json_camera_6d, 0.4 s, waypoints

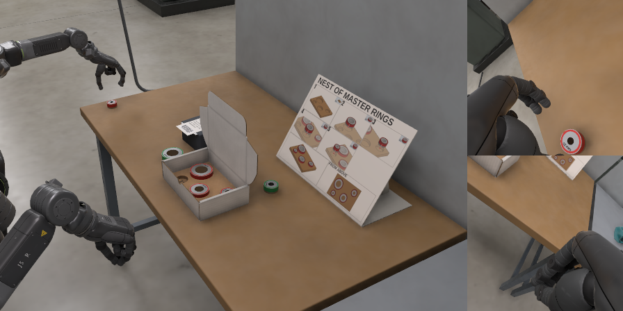R -251 221 1187, 0 85 53, 87 -27 42, 0, tips 14 41 123, 23 49 125, 5 50 126, -10 42 61, -21 40 55. L -464 -269 2078, -1 85 53, -87 25 -43, 62, tips 15 -8 124, 24 -85 125, 6 -85 125, -10 -41 66, -22 -39 59. Base. Camera 981, 0 -84 -54
{"right": {"position": [-0.251, 0.221, 1.187], "rotation": [-0.497, -0.462, 0.734, 0.867, -0.266, 0.420], "gripper": 0.000, "thumb": [0.014, 0.041, 0.123], "index": [0.023, 0.049, 0.125], "middle": [0.005, 0.050, 0.126], "ring": [-0.010, 0.042, 0.061], "little": [-0.021, 0.040, 0.055]}, "left": {"position": [-0.464, -0.269, 2.078], "rotation": [0.498, 0.464, -0.733, -0.867, 0.254, -0.429], "gripper": 0.062, "thumb": [0.015, -0.008, 0.124], "index": [0.024, -0.085, 0.125], "middle": [0.006, -0.085, 0.125], "ring": [-0.010, -0.041, 0.066], "little": [-0.022, -0.039, 0.059]}, "base": [0.000, 0.000, 0.000]}

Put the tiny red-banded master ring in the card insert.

{"right": {"position": [-0.251, 0.223, 1.186], "rotation": [-0.497, -0.464, 0.733, 0.868, -0.267, 0.420], "gripper": 0.000, "thumb": [0.015, 0.043, 0.122], "index": [0.023, 0.049, 0.126], "middle": [0.005, 0.048, 0.125], "ring": [-0.010, 0.042, 0.061], "little": [-0.022, 0.040, 0.054]}, "left": {"position": [-0.467, -0.240, 2.096], "rotation": [0.498, 0.465, -0.732, -0.867, 0.254, -0.429], "gripper": 0.051, "thumb": [0.015, -0.018, 0.123], "index": [0.024, -0.080, 0.125], "middle": [0.006, -0.081, 0.124], "ring": [-0.010, -0.041, 0.065], "little": [-0.022, -0.039, 0.059]}, "base": [0.000, 0.000, 0.000]}
